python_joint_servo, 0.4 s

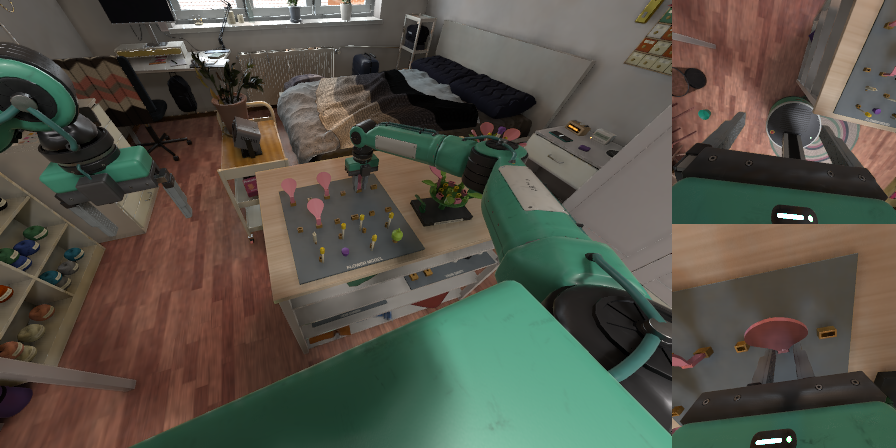R joints 79 40 -89 65 86 -83 29, 722 -350 880, -5 0 -100, -7 -100 0, 26. L joints 103 46 -84 115 -75 100 -108, 502 192 1143, 0 0 -100, 0 -100 0, 110. Torso joints 654. Base. Camera 138 -19 1443, 60 -24 -76, -36 -93 1
right.servo_j([1.373, 0.703, -1.552, 1.135, 1.503, -1.441, 0.500])
right.gripper.move(0.026)
left.servo_j([1.803, 0.796, -1.459, 2.013, -1.312, 1.752, -1.892])
left.gripper.move(0.110)
torso.move(0.654)
base.move(0.000, 0.000, 0.000)

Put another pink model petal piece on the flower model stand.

right.servo_j([1.372, 0.703, -1.553, 1.134, 1.502, -1.441, 0.500])
right.gripper.move(0.020)
